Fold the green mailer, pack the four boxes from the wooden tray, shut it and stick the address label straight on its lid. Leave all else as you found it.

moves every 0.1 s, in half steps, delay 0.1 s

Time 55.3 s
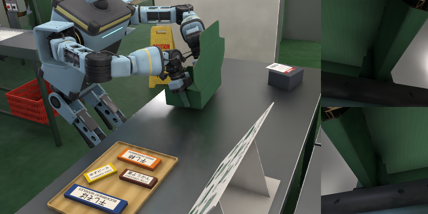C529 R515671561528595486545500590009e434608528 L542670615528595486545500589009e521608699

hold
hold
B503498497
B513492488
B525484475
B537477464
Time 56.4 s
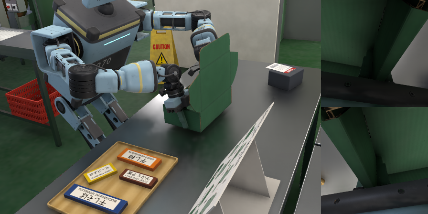C529 R511672516525595482559500581009e425608496 L547671564525595481560500580009e540608651

B516490483
hold
hold
hold
hold
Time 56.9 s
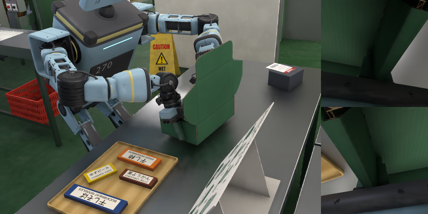C529 R507671501524595480564500577009e421608486 L546670547524595480564500576009e544608634

hold
hold
hold
R499510502 L499510502
R497520500 L499520502
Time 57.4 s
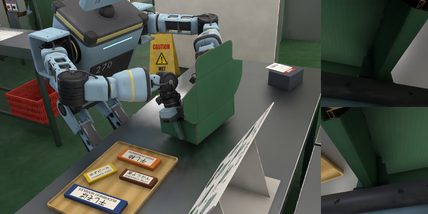C529 R507671502524595480564500577009e421608487 L546670547524595480564500577009e544608634

R496524502 L497526500
R496522502 L499524502
R498514503 L499514502
hold
hold
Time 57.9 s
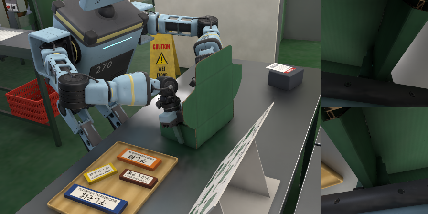C529 R507676502523595481564500577009e421610487 L546675547523595480565501576009e544610634

R500500500500500500500 L500500500500500500500
hold
hold
hold
R500500500500500500513 L500500500500500500513
hold
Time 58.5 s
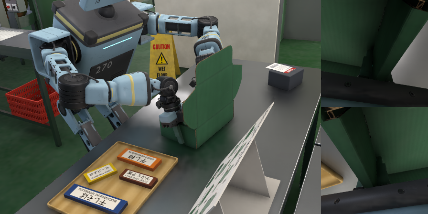C529 R507676502523595481564500577009e421610487 L546675547523595480565501576009e544610634

hold
hold
R497484505500500500507 L497484505500498500507
R485446514502500504500 L485448514505498503500
R477410523507500507507 L478414521507500507507
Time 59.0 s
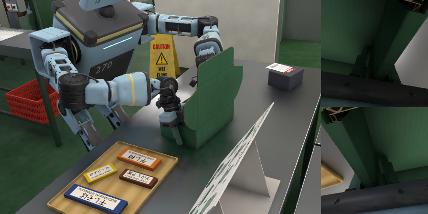C529 R506675502523596481564500577029e421610487 L546674548522595480564501577029e544610634

R473398525510500510500e491446496 L474400523509500511500e503446509
R464406514509498511512 L475404532508504510513
R445422484509496511500 L478412548504512505500
R424448455508496510512 L483430566499520502515
R411480425504494508500 L489454575492528497500
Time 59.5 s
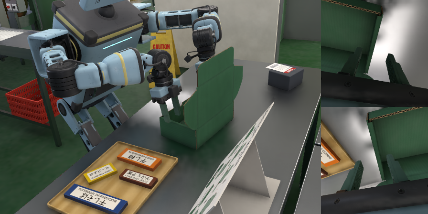C529 R497651504515598488563500578048e415598484 L539650556516598485567501574049e546598641

R405502409504494505512e398500475 L494472581489534492517
R403510405504494505500 L497480585487534491500
R403506405504492505509 L497480585487534491517
R401508404505492506500 L497482585489536492500
R402508402503492507506 L495480584489536492516
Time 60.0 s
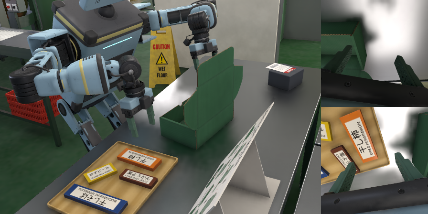C529 R472650481510599493558500581082e388599478 L537641578516594470586502551094e547597669

R404510404503490507500e423504505 L496480583487534494500
R403508405504490508504e433500509 L497484571489528495500e462504603
R403506405504490508500e448504508 L500492539493516495500
R402508402504488508504e454504510
R403512401504488508500e468504507
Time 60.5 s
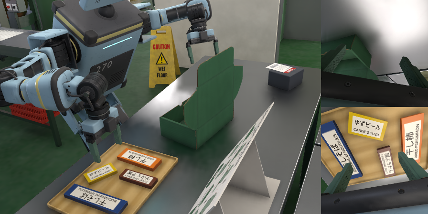C529 R446651455505600497551500586092e368601479 L536636597512589457597500526110e539599696

R418506418503490507500
R455504459
R488502489
hold
L500500500
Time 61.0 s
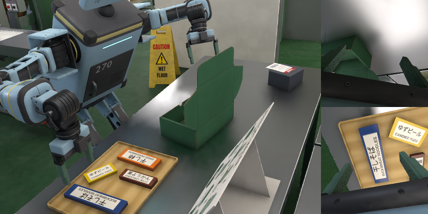C529 R429653438501600500545499589096e363602481 L536637597512590457597500526110e539599696

hold
R503500500500500500471
R515520493
R529544483
R533558477
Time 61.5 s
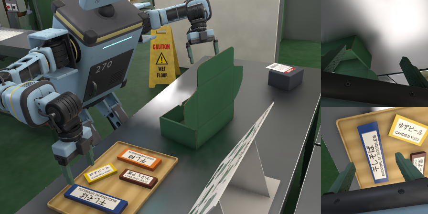C529 R431656437500600500545500589074e365602480 L536637597512590457597500526110e539599696

R532560478
R522560486
R512558494
R502552497
R501542498
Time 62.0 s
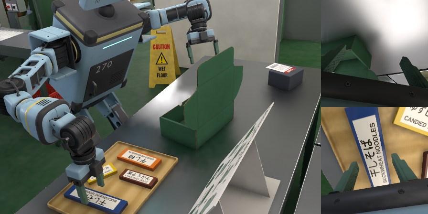C529 R437672433500600500545500589067e374608479 L536637597512590457596500526110e539599696

R500526500e504502498
hold
hold
hold
R500502500500500500475
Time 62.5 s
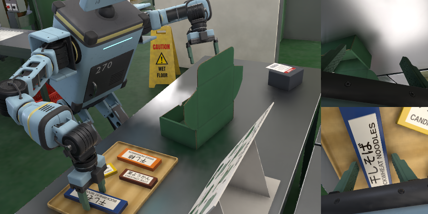C529 R437677433500600500545500589067e375609479 L536637597512590457596500526110e539600696

hold
R500500500
hold
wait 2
R500460500
R499420502
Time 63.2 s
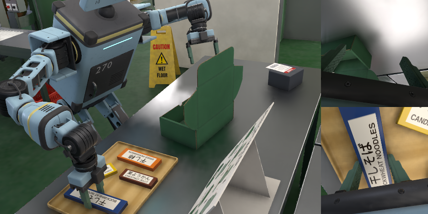C529 R437677433500600500545500589051e375609479 L536637597512590457597500526110e539600696

R504402505500498500500
R510408514500494500500
R529422535500482500500
R546440559502472501500e513474499
R564464579502462501500e523480499
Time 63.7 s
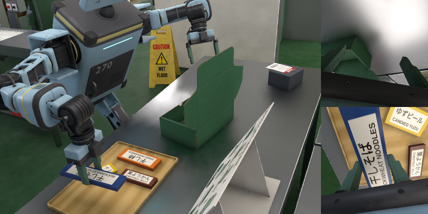C529 R440655437501600500539500592051e373602479 L536637597512590457597500526110e539600696

R570484588500458500500e528490498
R574498593500456500500e533496498 L500500500
R573502595500456500500
R574502593500456500500
R576500594500456500500
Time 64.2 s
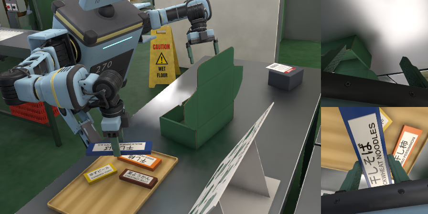C529 R458650461500600500501500600051e382599478 L536637597512590457596500526110e539599696

R574500593500458500500e568494504
R573500595500460500500e570490508
R573500595501462498500e575498511
R576500594501466498500e579498516
R576502594502468501500e584498522
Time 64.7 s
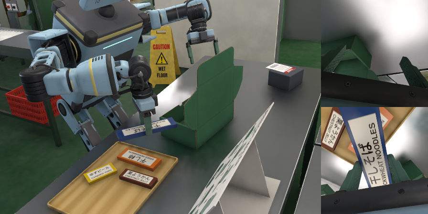C529 R478650487500600499463501593051e400599480 L536637597512590457596500526110e539599696

R574500593500472500500e585496528
R573502595501472498500e586500533
R574500593501472498500e585500540
R574500593500474500500e586498548
R576500594500474500500e588500556
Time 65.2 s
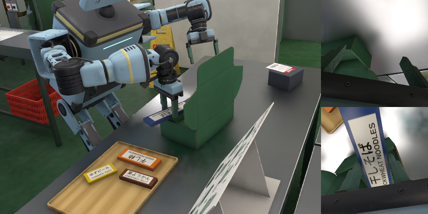C529 R498651513500600500439500579051e424598488 L536637597512590458596500526110e539599696

R576500594500474500500e583500563
R567502589501474498500e577500564
R542500556500484497500
hold
hold
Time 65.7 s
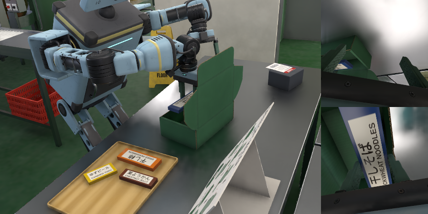C529 R515651536500600500423500564051e444598503 L537637597512590458596500526110e539600696

R498500496
hold
hold
hold
L502500501
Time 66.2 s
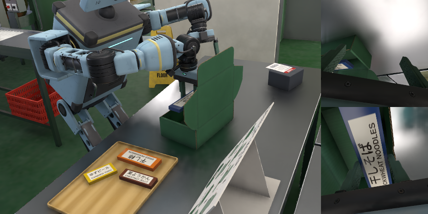C529 R515651535500600500423500564051e444598503 L536637597512590457596500526110e539600696

hold
hold
hold
R519512479
R534528462
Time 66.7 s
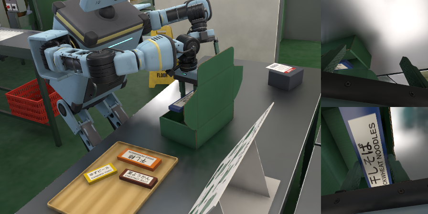C529 R516651535500600500423500564051e444598503 L537637597512590457596500526110e539600696

R530554467
R517572483500502500500
R509584491e509540509
R505582496e504538508
R503560500e499530504
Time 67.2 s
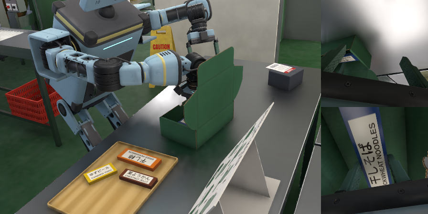C529 R522668529500600500424500565051e447607506 L537636597512590457597500526110e539600696

R499538502e499520502
R500522500 L499500502
R500520500
R500512500
R500504500
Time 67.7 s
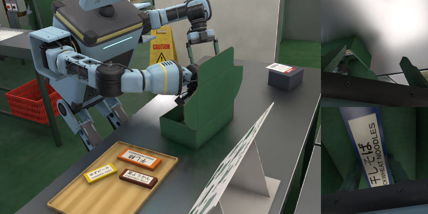C529 R522677529500600500424500565051e447612507 L537637597512590457596500526110e539599697

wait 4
L500500497
hold
hold
hold
R500500500
hold
hold
hold
R500500500500500500516
hold
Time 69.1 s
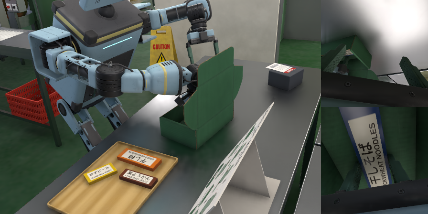C529 R522677529500600500424500565051e447612507 L536637597512590457597500526110e539599696

hold
hold
R500482500
R500438500
R496398502
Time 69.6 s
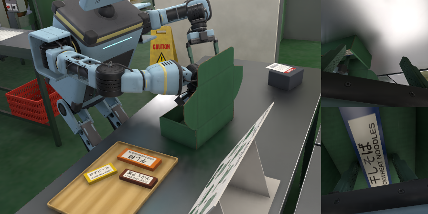C529 R522676529500600500424500565067e447612507 L536637597512590457596500526110e539599696

R489384509e492438490
R472398505500506500506e482442480
R439432486500520500500e452460454
R408466460500536500508
R394490431502548501500
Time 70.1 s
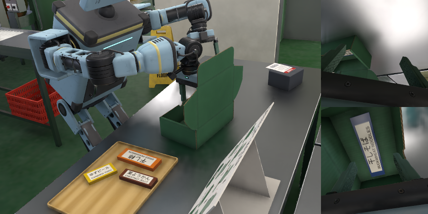C529 R515651529501600500428501570073e441598501 L537637597512590457596500526110e539599696

R393506416502558501507
R394512414500564503500e384502439
R397512416500568503503e390498452
R404510421502570501500
R409510424502570501500 L500500500
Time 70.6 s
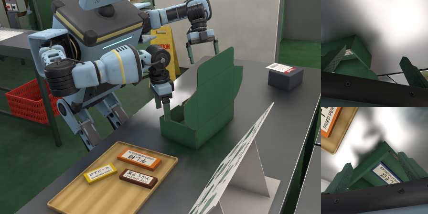C529 R487651507501600500474500597091e412598483 L536637597512590457597500526110e539599696

R416508429500568503500
R419508434500568503505
R421506435499570502500e414498494
R433504446500560500500
R465502470500532500500
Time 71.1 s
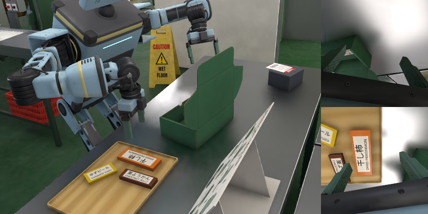C529 R464653488500600500539500592096e386600478 L536637597512590457597500526110e539599696

hold
hold
R500500500
R503510495500500500475
R518532485
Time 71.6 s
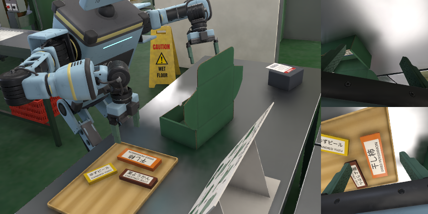C529 R460653484500600500551500586096e382600478 L537637597512590457596500526110e539599696

R530552477
R533560477
R525560481
R514558488
R506554495
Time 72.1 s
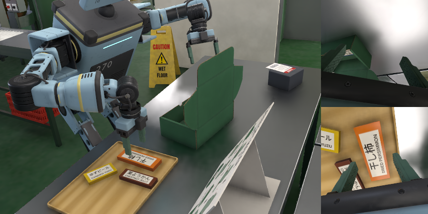C529 R466666479500600500551500586071e388605478 L537637597512590458596500526110e539599696

R503548500e504512501
R501536498
R501516498
hold
R499500502
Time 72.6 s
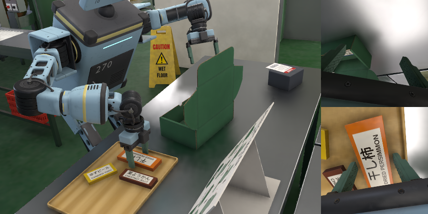C529 R467677479500600500551500586071e390609478 L536637597512590457597500526110e539599696

hold
R500500500500500500475
hold
hold
hold
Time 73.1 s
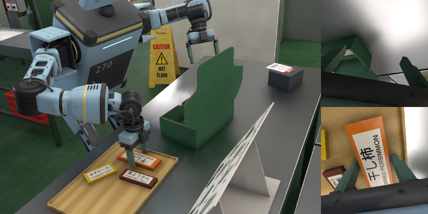C529 R467677479500600500551500586058e390609478 L536637597512590457597500526110e539599696

hold
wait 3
R500460500
R502418501500498500500
R505398506500494500500
R511406515502488501500
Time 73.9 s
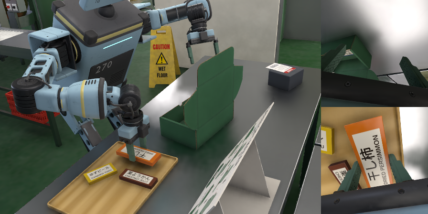C529 R467668479501600500551500586055e389606478 L536637597512590457597500526110e539599696

R529424532500470500500e532466503
R546444549500452500500e547470506
R559468563499442502500e564480510
R566486570500436500500
R569500575500434500500
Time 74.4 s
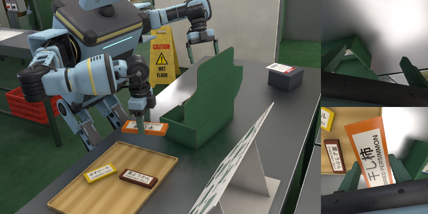C529 R476650489500600500520500598055e399598479 L536636597512590457596500526110e539599696

R573502578500434500500
R578502584500434500500e588498532
R580502588501436498500e592496540
R584502590501440498500e595496549
R585502591501444498500
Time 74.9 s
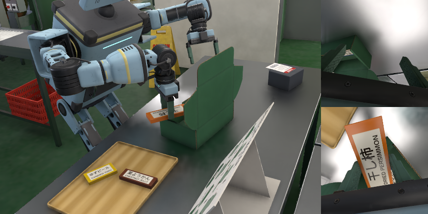C529 R496650511499600500459500591055e422598487 L536637597512590458596500526110e539599696

R585502591500446497500
R579504587498452499500
R548502553500472500500
R516500519501490498500
hold
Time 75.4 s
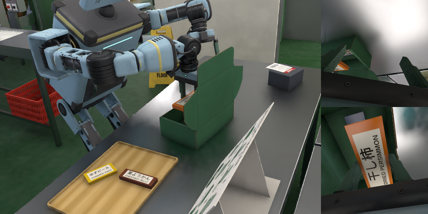C529 R516651534499600500424499565055e444599503 L537637597512590457596500526110e539599696

hold
hold
hold
hold
L500500503
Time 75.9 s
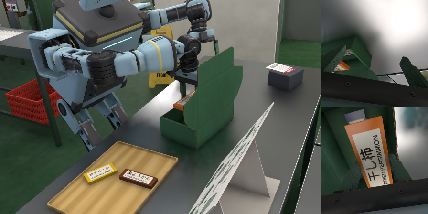C529 R516651534500600500423500564055e444599503 L537637597512590457596500526110e539599696

hold
L500500500
hold
hold
R515512486
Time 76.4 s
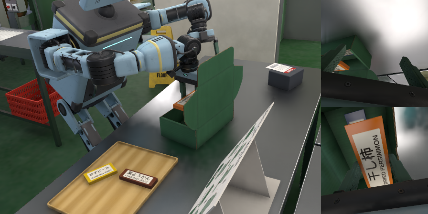C529 R516651533500600500424500564055e444599503 L537637597512590457597500526110e539599696

R528526473
R526546477e517518514
R516560487
R507568493
R505566496
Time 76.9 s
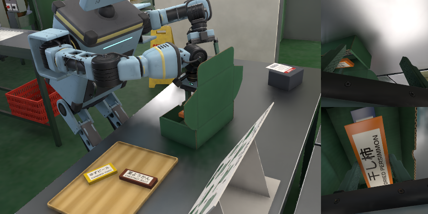C529 R521660529500600500424500564055e446604506 L537637597512590458596500526110e539600696

R501552498
R500532500
R500522500
R500520500
R500512500
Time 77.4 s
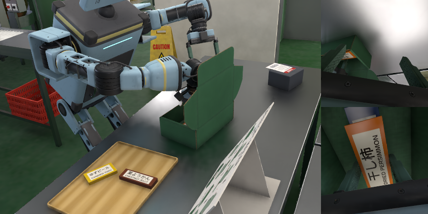C529 R522673528500600500424500564055e447611506 L537637597512590457597500526110e539599696

R500506500
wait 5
L501500498
hold
hold
hold
R500500500
hold
hold
hold
R500500500500500500516
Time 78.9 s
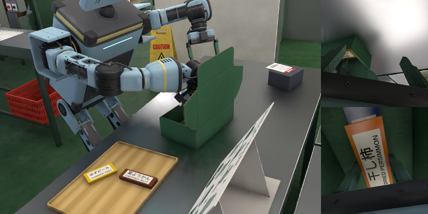C529 R522674528500600500423500564055e447611506 L537637597512590457596500526110e539599696

hold
hold
hold
R500484500
R499442502
